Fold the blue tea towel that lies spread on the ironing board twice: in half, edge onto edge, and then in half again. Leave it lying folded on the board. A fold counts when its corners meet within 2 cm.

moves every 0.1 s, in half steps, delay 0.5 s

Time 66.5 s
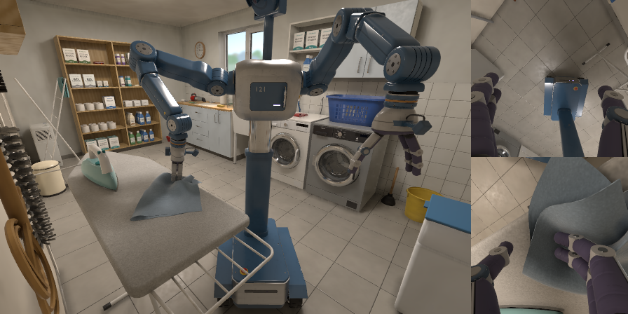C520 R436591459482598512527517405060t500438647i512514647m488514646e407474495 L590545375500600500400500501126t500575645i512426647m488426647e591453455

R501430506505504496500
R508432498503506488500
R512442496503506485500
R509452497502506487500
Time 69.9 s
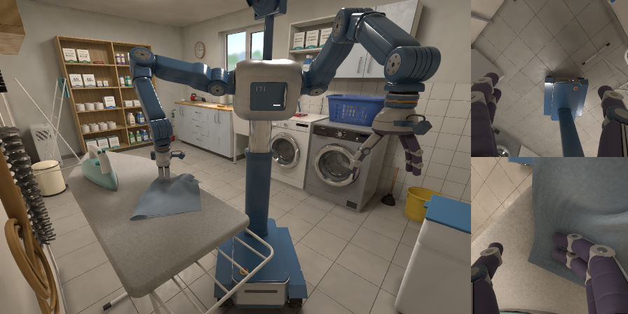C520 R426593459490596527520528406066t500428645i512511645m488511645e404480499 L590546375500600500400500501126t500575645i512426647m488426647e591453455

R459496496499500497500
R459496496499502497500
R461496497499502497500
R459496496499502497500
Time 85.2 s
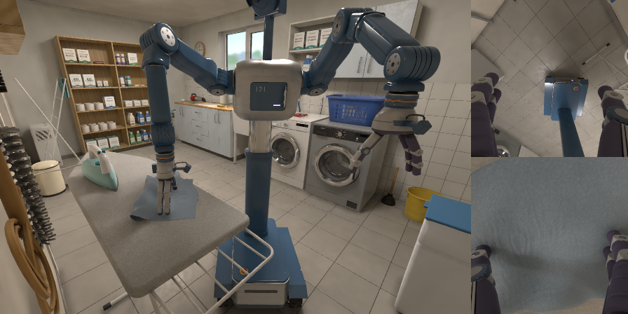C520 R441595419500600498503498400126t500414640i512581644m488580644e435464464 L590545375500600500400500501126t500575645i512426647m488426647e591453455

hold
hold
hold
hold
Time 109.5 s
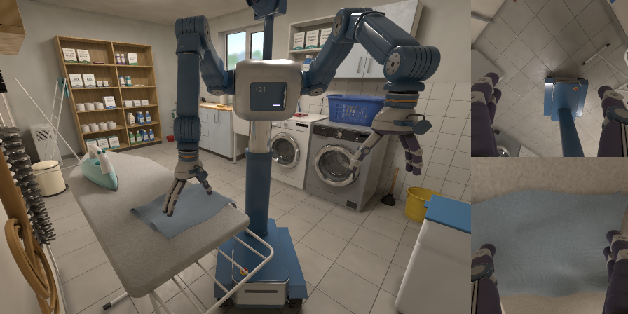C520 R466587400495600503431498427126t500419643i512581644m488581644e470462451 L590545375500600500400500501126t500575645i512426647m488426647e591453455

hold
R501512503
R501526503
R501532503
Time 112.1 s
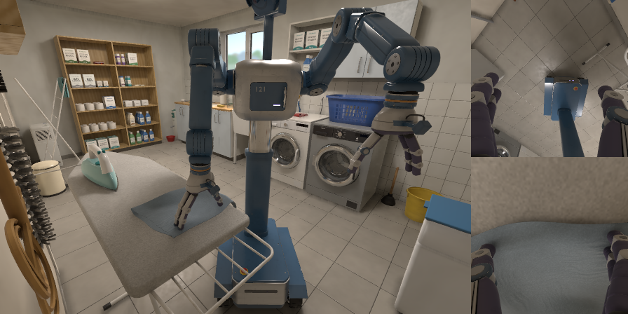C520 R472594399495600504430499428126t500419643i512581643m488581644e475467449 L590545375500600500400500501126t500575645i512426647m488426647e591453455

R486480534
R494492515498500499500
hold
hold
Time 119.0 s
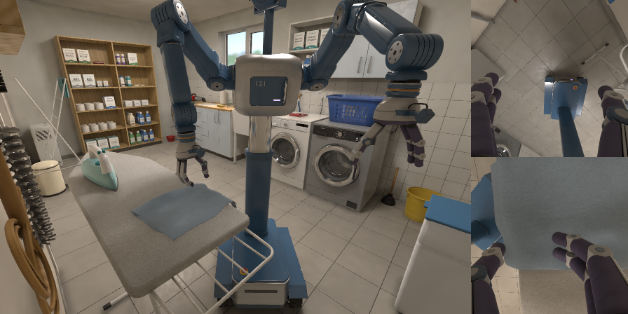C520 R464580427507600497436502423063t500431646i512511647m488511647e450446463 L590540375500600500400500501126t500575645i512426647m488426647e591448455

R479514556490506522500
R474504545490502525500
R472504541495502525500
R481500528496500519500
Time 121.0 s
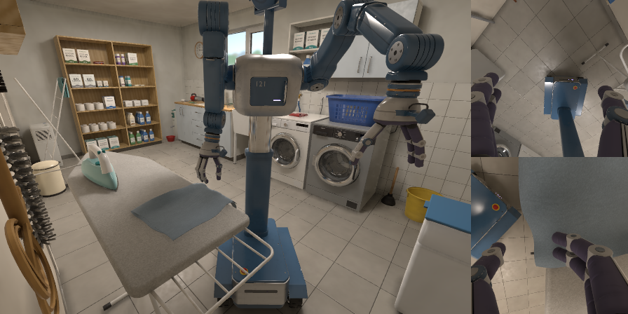C520 R471587445486597480437476426063t500431646i512511647m488511647e482449455 L590540375500600500400500501126t500575645i512426647m488426647e591448455

R499520509485498511500
R499520509486498510500
R499518509487500508500
R499516509487500508500
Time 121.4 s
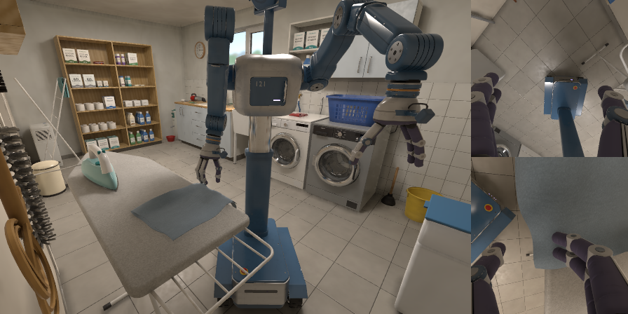C520 R470590446480594473439466428063t500431646i512511647m488511647e490456452 L590540375500600500400500501126t500575645i512426647m488426647e591448455

hold
R501504506
hold
hold
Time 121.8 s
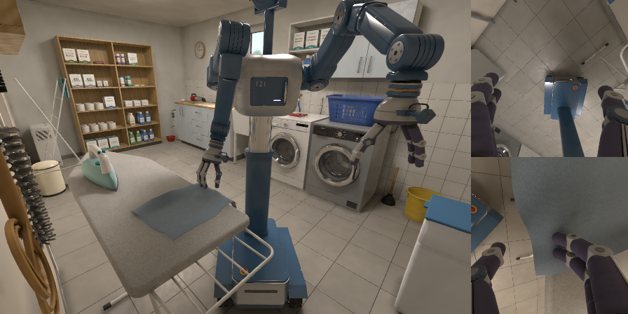C520 R469594447474590464442456432063t500431646i512511647m488511647e499465450 L590540375500600500400500501126t500575645i512426647m488426647e591448455

hold
hold
Rt500511500i500493498m500493498
Rt500523504
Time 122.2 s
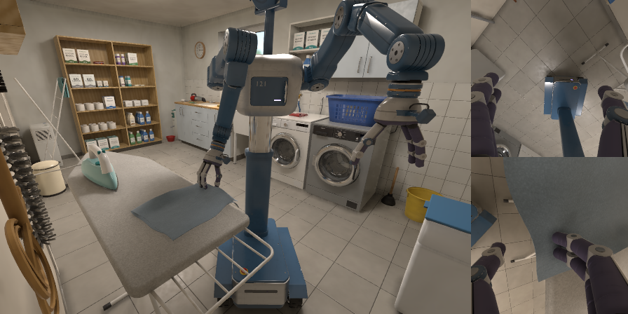C520 R469595447472588461443452433063t500431646i512512647m488512646e502469450 L590540375500600500400500501126t500575645i512426647m488426647e591448455

Rt500526503
Rt500528500
Rt500528497m500494498
Rt500526495
Rt500521496
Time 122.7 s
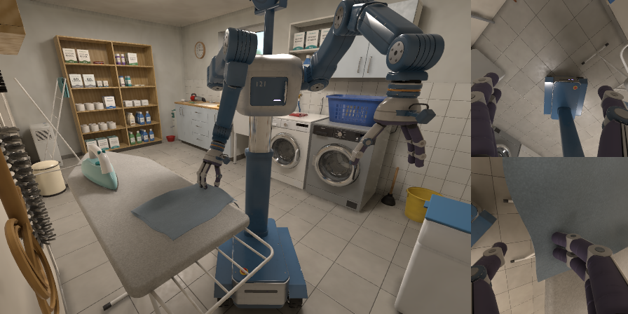C520 R469595447472587460443452433053t500441647i512509646m488511646e502469450 L590540375500600500400500501126t500575645i512426647m488426647e591448455

Rt500518496
Rt500517496
Rt500517496
Rt500516495
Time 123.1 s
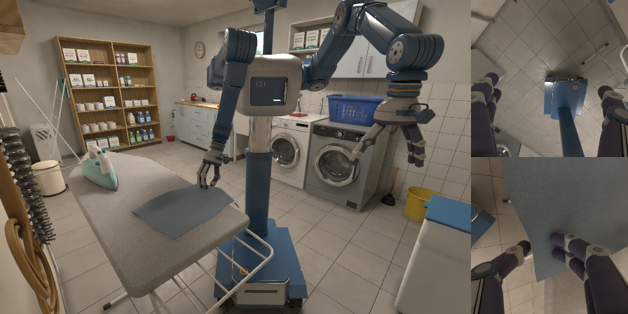C520 R469595447472587460443452433018t500474646i512509646m488510646e502469450 L590540375500600500400500501126t500575645i512426647m488426647e591448455

hold
hold
hold
R502498504507502497500
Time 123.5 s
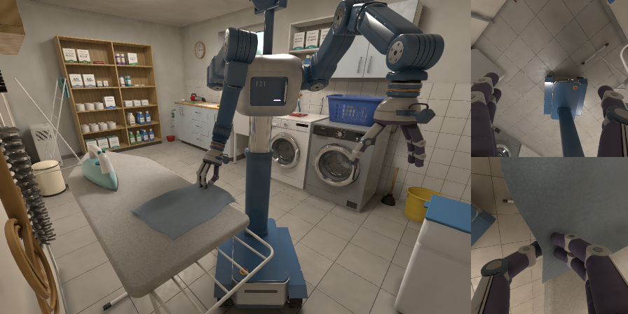C520 R469595447472587460443451433007t500488644i512509646m488514647e502469450 L590540375500600500400500501126t500575645i512426647m488426647e591448455

R502490504511502495500
R501484503512502493500
R499482504513502492500
R499480504512502493500
R502480504512500493500
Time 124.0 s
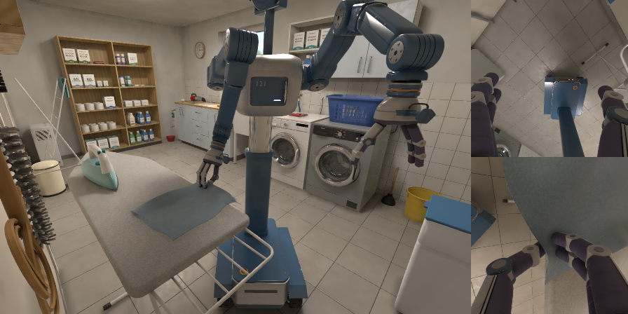C520 R469595447472587460443452433005t500490644i512510647m488515647e503468450 L590540375500600500400500501126t500575645i512426647m488426647e591448455

R502486504
hold
hold
hold
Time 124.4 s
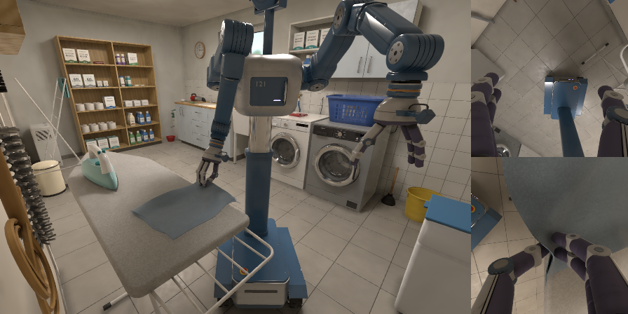C520 R469592447475592468440460430000t500494643i512511647m488512647e496459452 L590540375500600500400500501126t500575645i512426647m488426647e591448455

hold
R497476501509506494500
R492454494518510488500
R488448489519510486500
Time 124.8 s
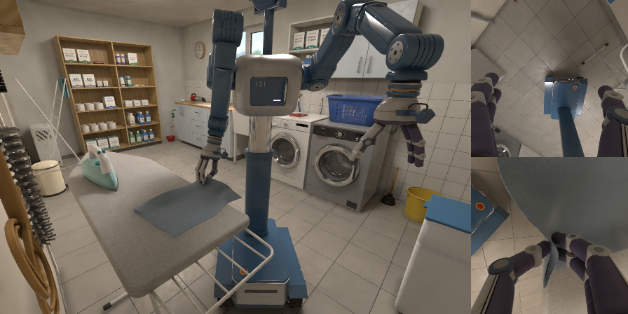C520 R469589447478593472440464429000t500494643i512511647m488512647e492456453 L590540375500600500400500501126t500575645i512426647m488426647e591448455

R483456489515504489500
R483462486514502490500
R480468486511500491500
R477472484510500492500
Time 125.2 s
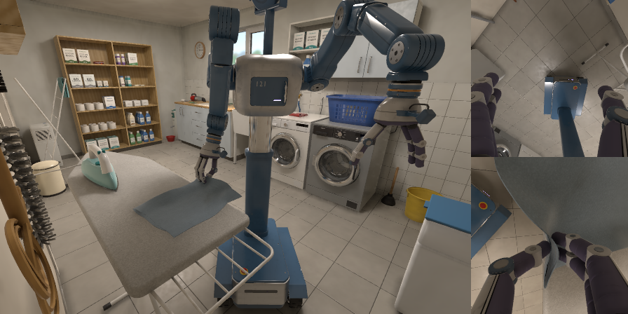C520 R468585446480596478436471429000t500494643i512510647m488512647e483448456 L590540375500600500400500501126t500575645i512426647m488426647e591448455

R466472482512500493500
R459472475512500493500
R455476470511498491500
R453480466511498491500
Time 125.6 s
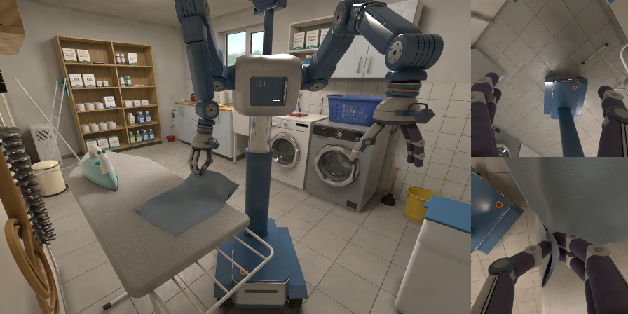C520 R465576441489599488432483428000t500494643i512510647m488512647e460439466 L590540375500600500400500501126t500575645i512426647m488426647e591448455

R452486465511500491500
R453492463511500491500
R452496460511500491500
R452502457510500492500
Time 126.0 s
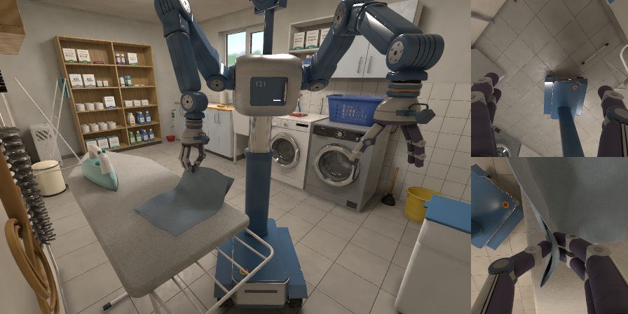C520 R458570433495600495432493427000t500494643i512510647m488512647e443439474 L590540375500600500400500501126t500575645i512426647m488426647e591448455

R454510457510500492500
R456518458509500494500
R458524459507500497500
R458530462503500502500
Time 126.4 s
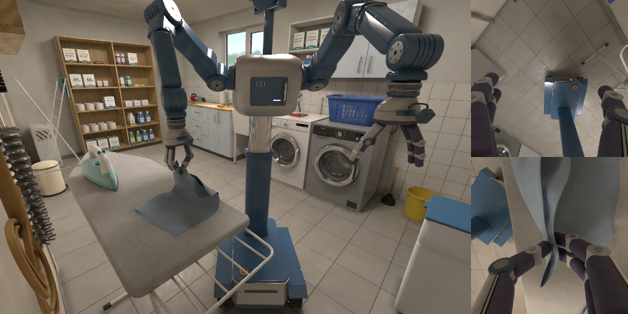C520 R449568423503600503432504427000t500494643i512510647m488512647e436444475 L590540375500600500400500501126t500575645i512426647m488426647e591448455

R471524475
R485510494501500503500
hold
hold
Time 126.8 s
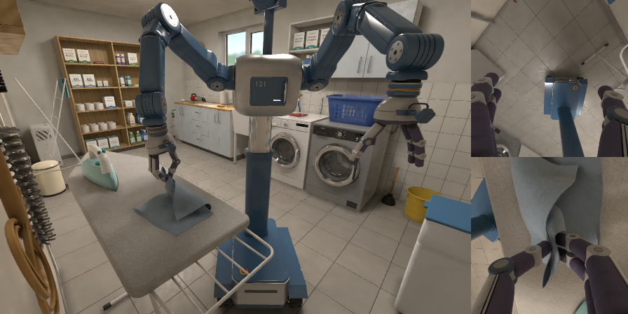C520 R441572413508599509432512428000t500494643i512510647m488512647e437452467 L590540375500600500400500501126t500575645i512426647m488426647e591448455

hold
hold
hold
R493498507
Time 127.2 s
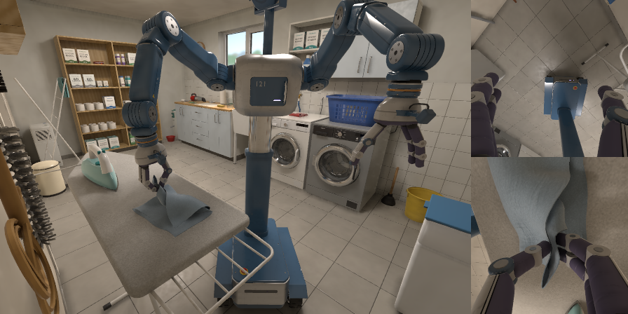C520 R437576409507599510432512427000t500494643i512510647m488512647e438456463 L590540375500600500400500501126t500575645i512426647m488426647e591448455

hold
hold
hold
hold
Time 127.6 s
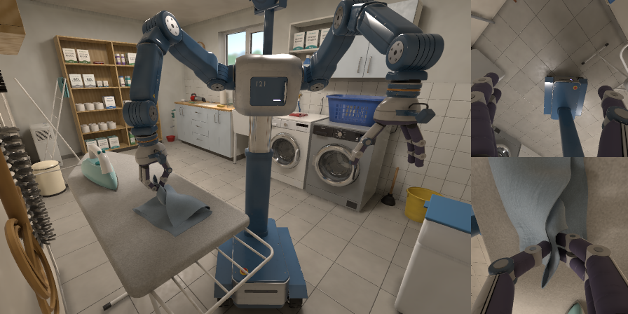C520 R437575409507599510432512427000t500494643i512510647m488512647e438456463 L590540375500600500400500501126t500575645i512426647m488426647e591448455

L492512502502488508500
L481524496503478517500
L477532494505472521500
L476534496505472521500
L475534498505472521500
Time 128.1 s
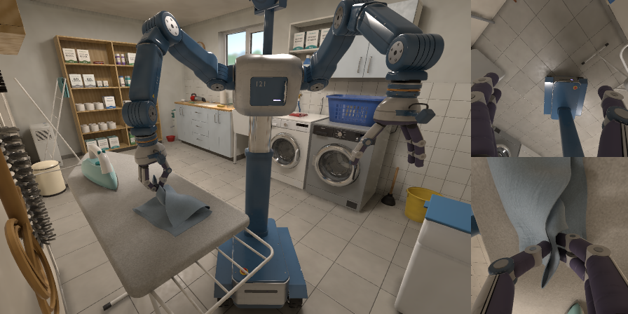C520 R437575409507599510432512427000t500494643i512510647m488512647e438457463 L590540375500600500400500501126t500575645i512426647m488426647e591448455

L476534500504472522500
L474534502507472522500
L475536505507472522500
L474540506507472522500
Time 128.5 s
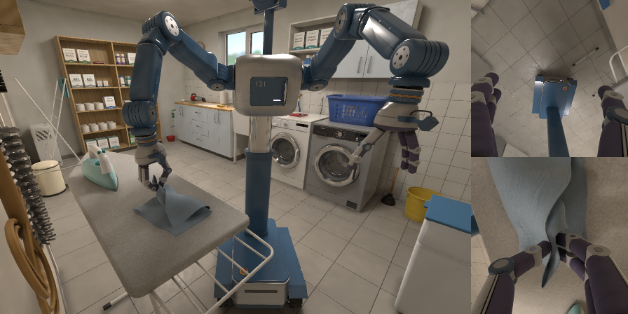C520 R437575409507599510432512427000t500494643i512510647m488512647e438456463 L586544373489599501402490485126t500575645i512426647m488426647e592454452

L476540508507472522500
L474540506507470522500
L474540509507470522500
L473542511508472520500
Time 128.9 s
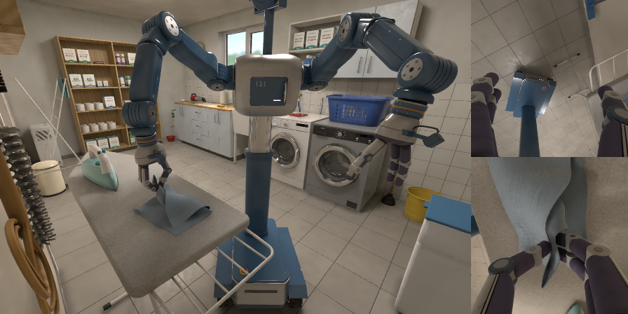C520 R437575409507599510432512427000t500494643i512510647m488512647e438456463 L580550369475597500409476466126t500575645i512426647m488426647e594461448

L474540509508472520500
L473540508507472522500
L473540508507472522500
L472538510507472522500
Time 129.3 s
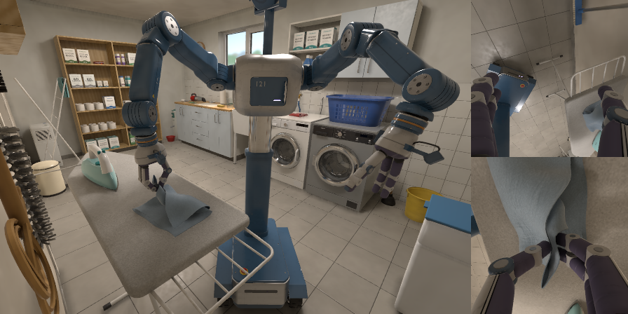C520 R437575409507599510432512427000t500494643i512510647m488512647e438456463 L575556365461592495423464448126t500575645i512426647m488426647e596467446

L475538512507472522500
L483528518507482514500
hold
L498510525
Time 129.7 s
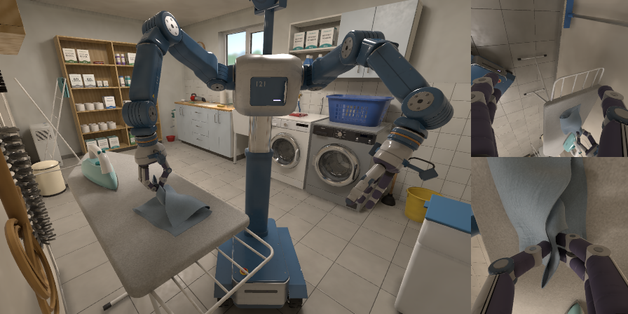C520 R437576409507599510432512427000t500494643i512510647m488512647e438456463 L570561361450586488440455434126t500575645i512426647m488426647e596472444

hold
hold
hold
hold
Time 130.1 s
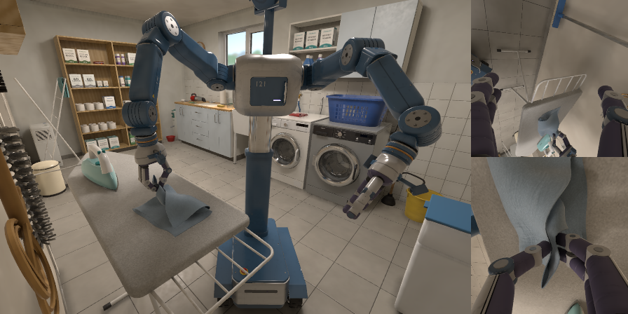C520 R437576409507599510432512427000t500494643i512510647m488512647e438456463 L566565358442579481457450425126t500575645i512426647m488426647e596476444

L497514532
L496512534504500501500
hold
hold
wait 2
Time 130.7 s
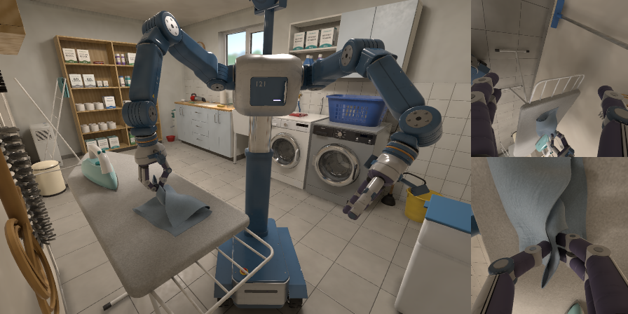C520 R437575409507599510432512427000t500494643i512510647m488512647e438457463 L566565357442579480456450425126t500575645i512426647m488426647e596476444

R488510499499500504500
R482526490500500507500
R481536489502500508500
R485538490502500508500
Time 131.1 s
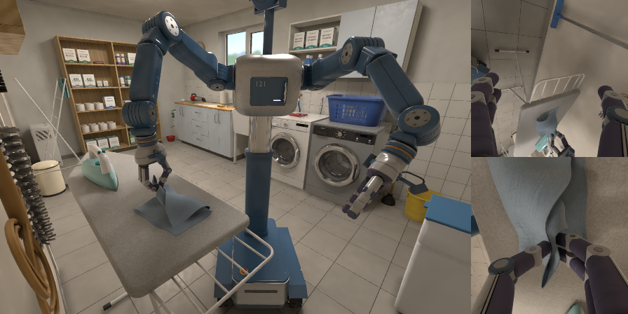C520 R437575409507599510432512427000t500494643i512510647m488512647e438457463 L566565358443579480456450425126t500575645i512426647m488426647e596475444

R489534495502500508500
R491530499500500507500
R492526502498500506500
R492524504499500504500
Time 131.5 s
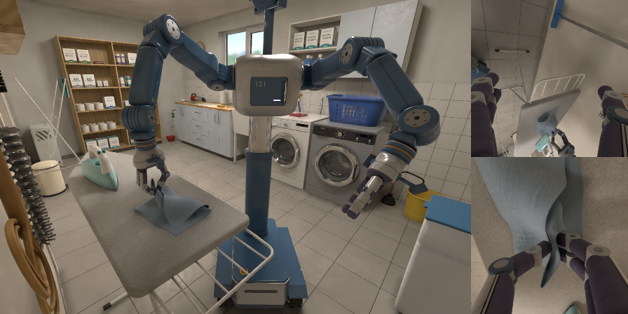C520 R435580407503599510432510427000t500494643i512510647m488512647e440461460 L566565358443579480456450425126t500575645i512426647m488426647e596475444

R494514505
hold
hold
hold
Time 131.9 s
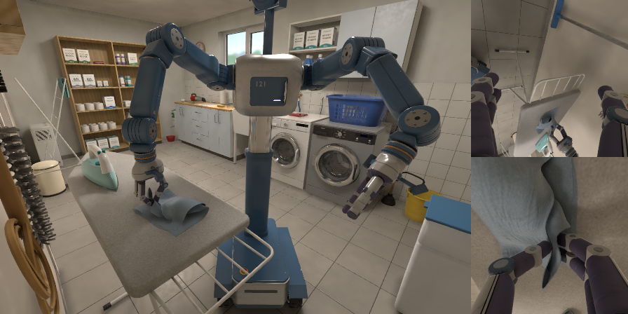C520 R433587404499599511432507427000t500495643i512510647m488512647e443466455 L566565358443579480456450425126t500575645i512426647m488426647e596475444

hold
R495498507t500493503i500508499m500508499
Ri500511501m500512501
Ri500515503m500515503
Ri500517503m500517503
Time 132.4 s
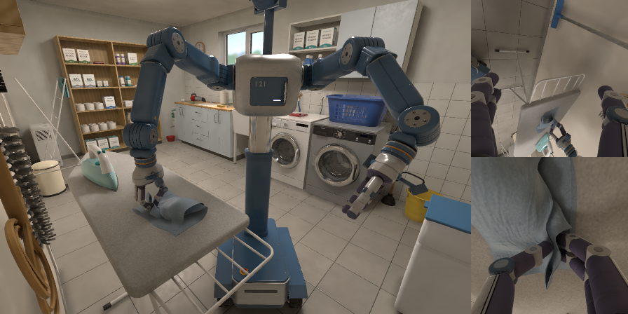C520 R433590404498599511432507427000t500495642i512510647m488512647e444468454 L566565358443579480456450425126t500575645i512426647m488426647e596475444

Ri500516502m500516502
Rt500499500i500514500m500514500
Ri500513499m500513499
Ri500513499m500513499
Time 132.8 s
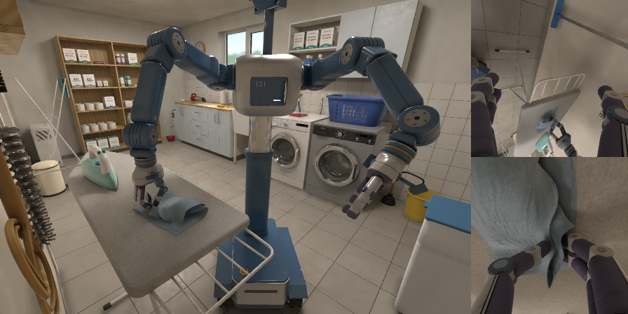C520 R433590404498599511432507427011t500490645i512517647m488519647e444468454 L566565358443579480456450425126t500575645i512426647m488426647e596475444

Ri500513498m500513498
Ri500513498m500512498
Ri500510498
Rm500505499
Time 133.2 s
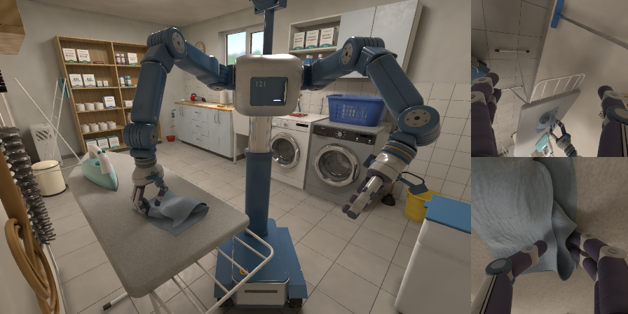C520 R433590404498599511432507427031t500488645i512535649m488536649e444468454 L566565358443579480456450425126t500575645i512426647m488426647e596475444

hold
hold
R490460510499508504500t500480500i500489500m500490500
R484426513497516508500i500488500m500489500
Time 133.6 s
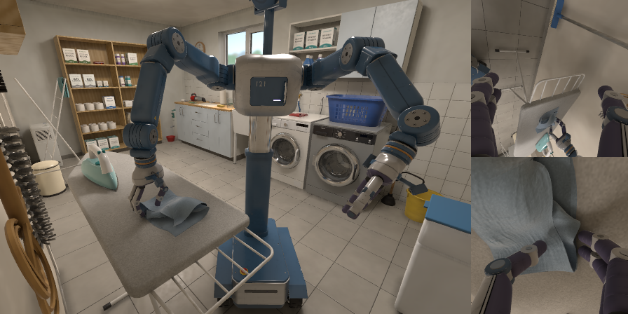C520 R433590404498599511432507427045t500488645i512550647m488551647e444468454 L566565358443579480456450425126t500575645i512426647m488426647e596475444

R486430510496528509500i500488500m500489500
R494458508496536509500i500488500m500488500
R501480503496540509500i500488500m500488500
R501490498494540508500t500501500i500499500m500500499
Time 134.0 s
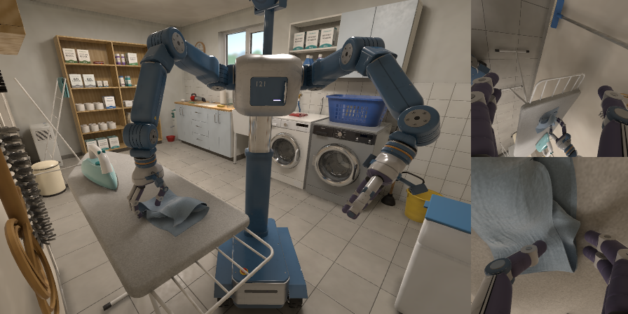C520 R433589404498599511432507427049t500487645i512554646m488554647e443466455 L566565358443579480456450425126t500575645i512426647m488426647e596475444

R501496498495540507500t500507499i500497500m500498500
R502494501495540507500t500499500i500496500m500495500
R503494502494540508500t500504499m500494499
R504494501494540508500t500496501m500496500
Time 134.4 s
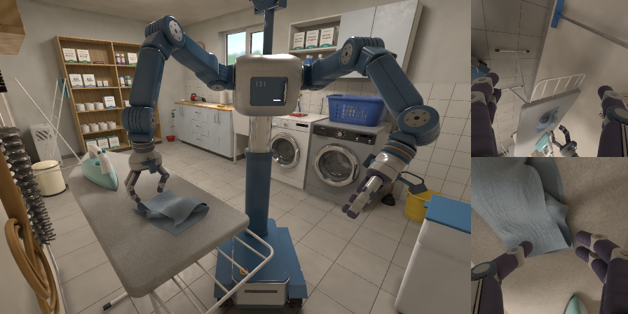C520 R431578405495599508418500442054t500468645i512539647m488540647e442459460 L566565358443579480456450425126t500575645i512426647m488426647e596475444

R504496501494540505500m500498500
R503496499494540505500
R503496499494540505500
R503496499491540506500
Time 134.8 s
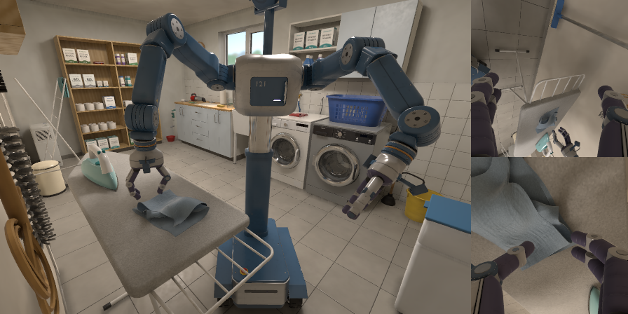C520 R432577403492599507406495468047t500471645i512534647m488535647e444458459 L566565358443579480456450425126t500575645i512426647m488426647e596475444

R502496501489540505500
R502496501491540503500
R503498499491540503500
R503498499491540503500
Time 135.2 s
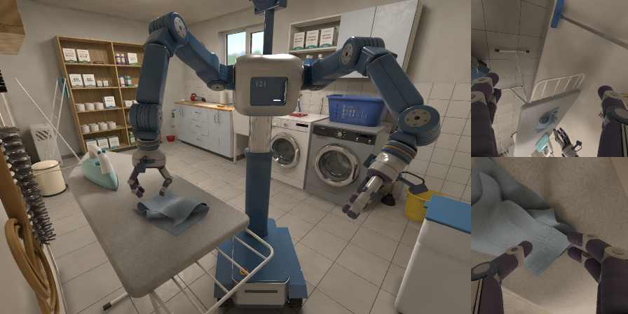C520 R434577401490599505401490496047t500468646i512531647m488532646e446458458 L566565358443579480456450425126t500575645i512426647m488426647e596475444

R503498499491540503500
R502496501491540503500
R502496501491540503500
R502496501491540503500
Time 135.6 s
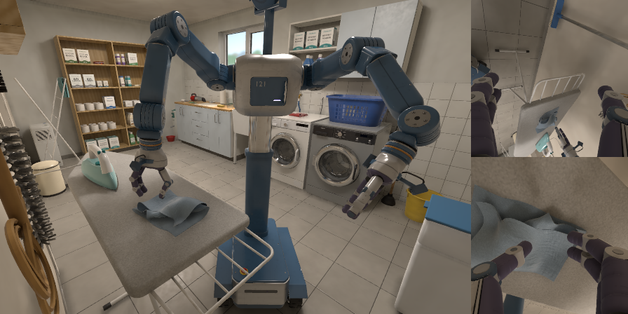C520 R435577400488599502404488524047t500468646i512531647m488532646e447457458 L566565358443579480456450425126t500575645i512426647m488426647e596475444

R502498501491540503500
R502500501492540502500
R502500501492540502500
R502498501493540503500
